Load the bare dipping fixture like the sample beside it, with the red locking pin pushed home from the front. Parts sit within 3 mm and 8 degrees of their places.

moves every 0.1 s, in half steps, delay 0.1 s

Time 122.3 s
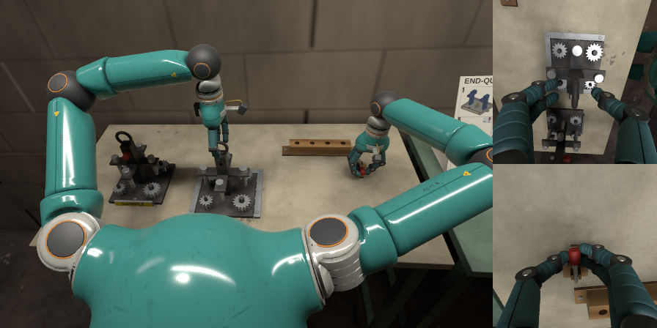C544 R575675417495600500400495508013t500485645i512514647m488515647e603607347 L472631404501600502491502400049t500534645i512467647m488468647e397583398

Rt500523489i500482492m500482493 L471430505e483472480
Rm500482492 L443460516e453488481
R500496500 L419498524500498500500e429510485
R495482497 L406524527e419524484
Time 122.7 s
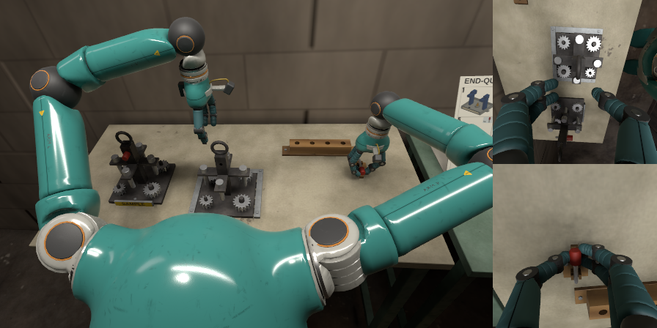C544 R575675417494600500400494508011t500486645i512514647m488515646e603607347 L463620407501600502491502400050t500534645i512467647m488467647e392579394

R486462493 L406528527497498501500
R461458476 L410530529497498501500
R436460462 L413530535499496502500
R418466453 L429532554
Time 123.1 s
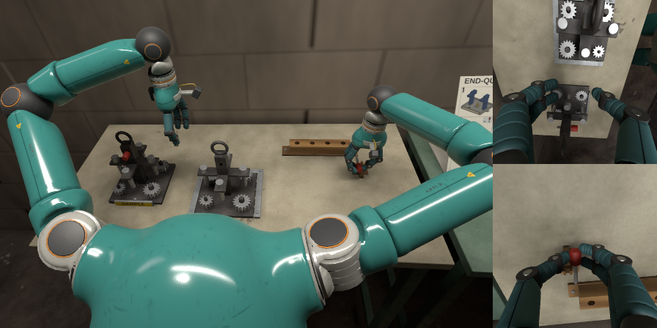C544 R569668414495600501400495508011t500486645i512514647m488514646e603605345 L442626413501600501493501400050t500534645i512467647m488467647e375585391

R413468450e496484500 L447534572500498500500
R414472448e493482505 L464532587500498500500
R413474450 L476530593499498502500
R412474452 L482530594499498502500e528516525
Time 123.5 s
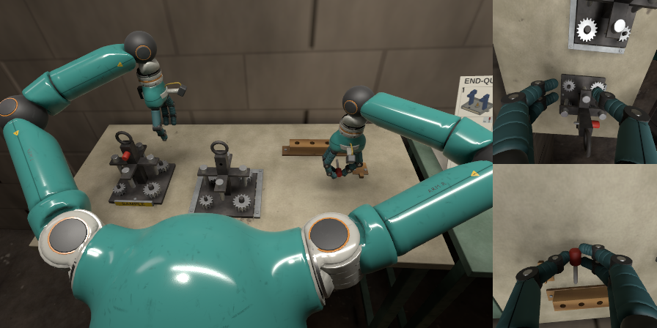C544 R550661403495600501400495508011t500486645i512514647m488514646e602602345 L431633429501600500495501400050t500534645i512467647m488467647e369592390

R410474456 L484530595e530514524
R409474459 L484532586502498501500
R405474462 L486538573
R403474465 L493540546
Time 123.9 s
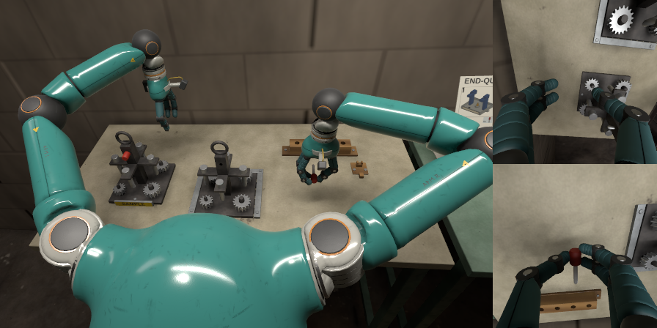C544 R531656393495600501400495508011t500486645i512514647m488514646e598600352 L428640448500600499496499400050t500534645i512467647m488467647e375595396

R404472468 L498536517
R402472472e438470572 L501522503
R401472475e430466570
R401474480499502502500e421464566 L500500500500498500500
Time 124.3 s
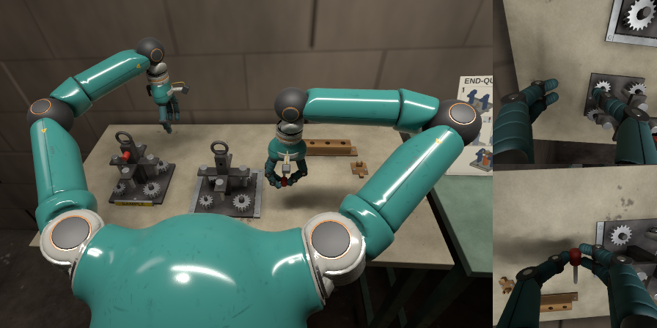C544 R510650386496600501400496508011t500486645i512514647m488514646e587595368 L427646452500600500496500400050t500534645i512467647m488467647e377599398

R400474482
R400476486
R399480488
R401484493
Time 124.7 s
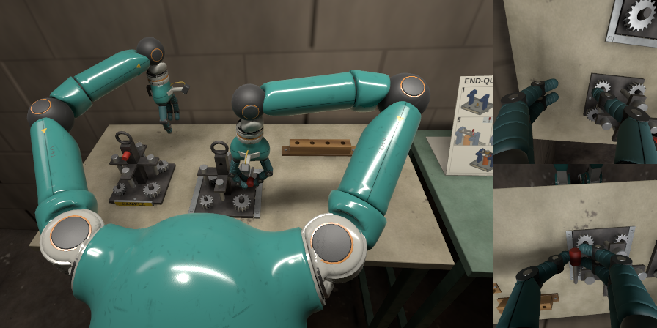C544 R488644383495600501400495509011t500486645i512514647m488514646e568588382 L427646452500600500497500400050t500534645i512467647m488467647e377599398

R409490499e409480531
R432500507e432490520
R455508509e458498513 L501500498
R480508508
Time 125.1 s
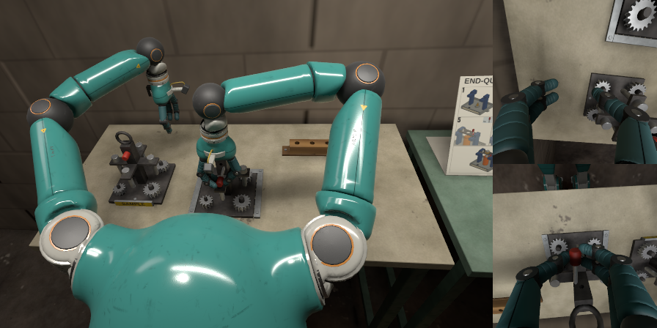C544 R471643383495600500400495509011t500486645i512514647m488514646e549584389 L427646452500600500497500400050t500534645i512467647m488467647e377599398

hold
R500500500
hold
hold
R503500504500496500500
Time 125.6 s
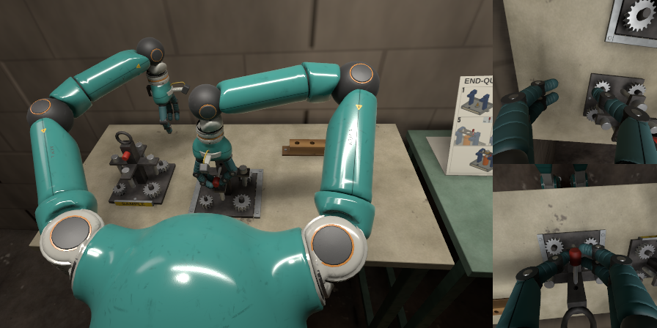C544 R469644383495600500400495509011t500486645i512514647m488514646e547584390 L427646452500600500497500400050t500534645i512467647m488467647e377599398

R504498506500492500500
R505498509502492501500
R504498511
R503500513
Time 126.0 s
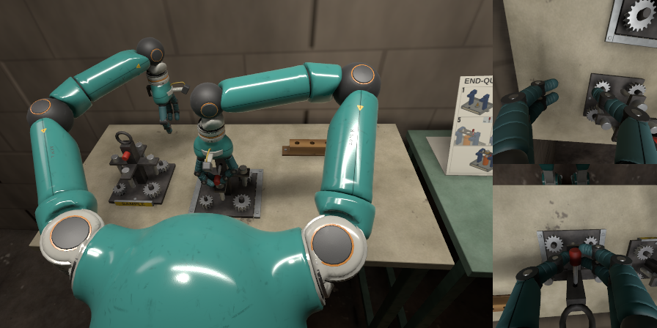C544 R470644385494600501400494504011t500486645i512514647m488514646e547585390 L427646452500600500497500400050t500534645i512467647m488467647e377599398

R502500514t500521490i500481491
R502500519
R502500523
R502500528
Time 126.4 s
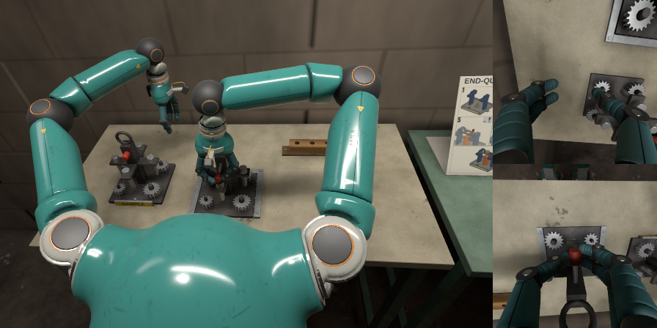C544 R470644388495600501400495504011t500486645i512514646m488514646e548586390 L427646452500600500497500400050t500534645i512467647m488467647e377599398

R503500530
R503500530
R502500528
R501500521
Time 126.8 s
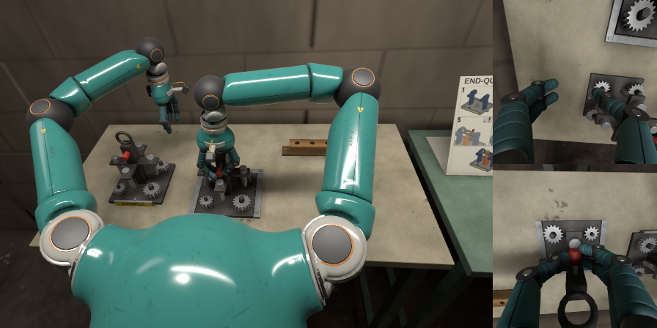C544 R470644392494600500400494504011t500486645i512514646m488514646e548587391 L427646452500600500497500400050t500534645i512467647m488467647e377599398

R500500513501500498500
hold
hold
R500500504t500516493i500486494m500487495
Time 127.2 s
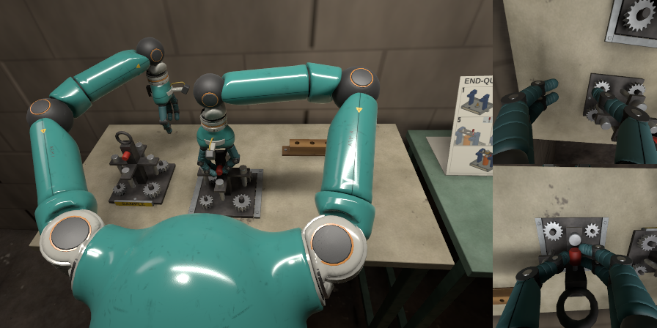C544 R470644394495600500400495503011t500486645i512514646m488514646e548588391 L427646452500600500497500400050t500534645i512467647m488467647e377599398

Rt500506498i500495498m500495498
R501500503t500499500i500501500m500501500
Rt500498500i500502500m500502500
Rt500497500i500503500m500503500
R498500499t500496500i500503500m500504500
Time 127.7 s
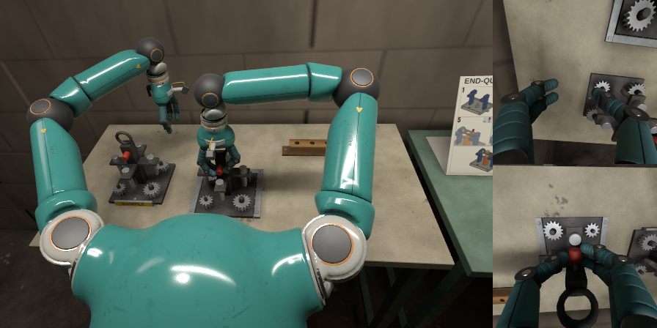C544 R471644394495600501400495503016t500483645i512517647m488516646e548588391 L427646452500600500497500400050t500534645i512467647m488467647e377599398

R497500483i500503500
R496500467i500503500m500502500
R486498466499502497500t500498500
R476498477498504495500
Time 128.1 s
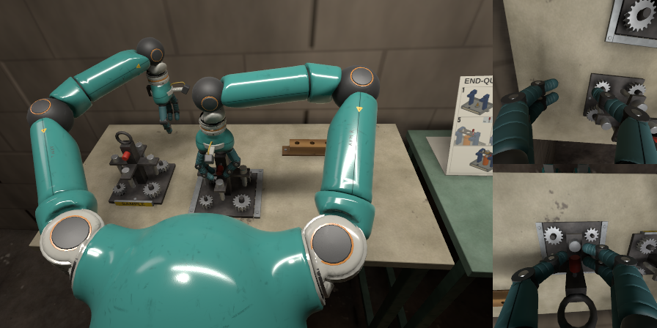C544 R470644390495600501400495504023t500480645i512520647m488520646e548587391 L427646452500600500497500400050t500534645i512467647m488467647e377599398

R472498493499506493500m500501500e462484501
R475498505498506495500
R487498513
R498500517
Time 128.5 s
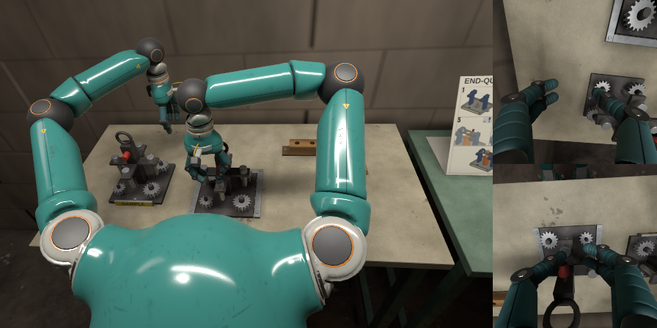C544 R464643389500600500400500508025t500479645i512521647m488520646e540584391 L427646452500600500497500400050t500534645i512467647m488467647e377599398

R503500517
R502500519
R502500523
R502502523t500499500
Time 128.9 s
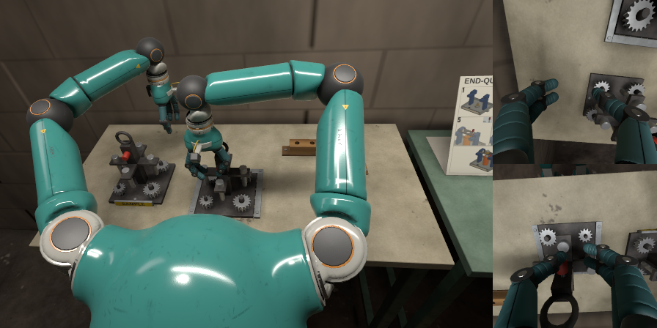C544 R465643391500600499400500508025t500479645i512521647m488520646e540585392 L427646451500600500497500400050t500534645i512467647m488467647e377599398

hold
hold
hold
R501498489t500490500i500508500m500508500
